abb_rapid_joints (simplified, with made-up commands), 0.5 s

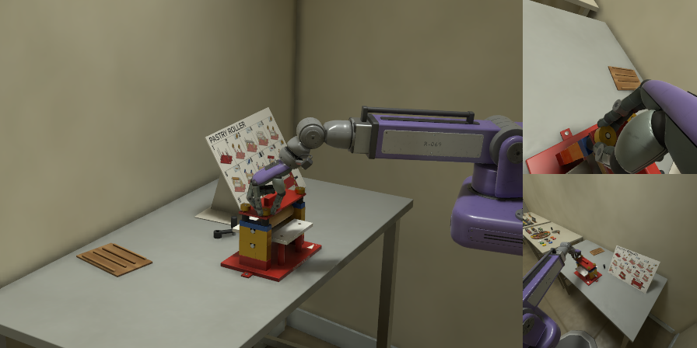R joints -24 93 23 -2 -57 4, 607 262 1040, 0 0 -100, 93 36 0, 17, tips 16 31 122, 26 61 123, 9 65 122, -8 30 74, -17 31 66. Torso joints 712. Base. Camera -28 2099 1800, 31 -89 -32, -94 -34 1
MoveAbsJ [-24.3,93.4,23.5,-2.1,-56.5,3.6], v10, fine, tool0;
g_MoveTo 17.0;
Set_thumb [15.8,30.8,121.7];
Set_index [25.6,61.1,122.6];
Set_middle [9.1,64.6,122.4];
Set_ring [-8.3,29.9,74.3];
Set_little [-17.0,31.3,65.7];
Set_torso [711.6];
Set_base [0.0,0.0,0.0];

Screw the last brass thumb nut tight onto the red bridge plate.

MoveAbsJ [-31.0,93.3,41.4,-26.0,-66.7,47.3], v200, fine, tool0;
g_MoveTo 1.6;
Set_thumb [20.1,60.7,107.7];
Set_index [21.7,47.3,118.2];
Set_middle [5.3,49.3,115.7];
Set_ring [-8.2,27.9,67.1];
Set_little [-15.7,30.6,58.9];
